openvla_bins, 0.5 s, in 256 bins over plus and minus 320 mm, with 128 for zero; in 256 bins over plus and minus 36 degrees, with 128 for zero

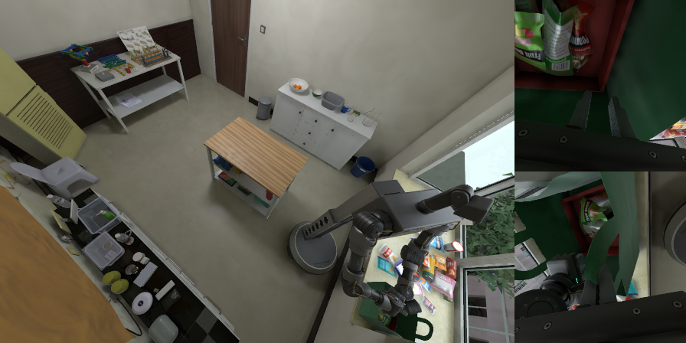R 870 855 1132, 37 62 69, -74 -26 62, 2. L 1011 948 1223, 28 56 78, 60 -74 31, 28. Base. Camera 2180, 12 -54 -83

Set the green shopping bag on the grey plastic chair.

128 128 128 128 128 128 0 133 106 93 124 149 158 65 128 128 128
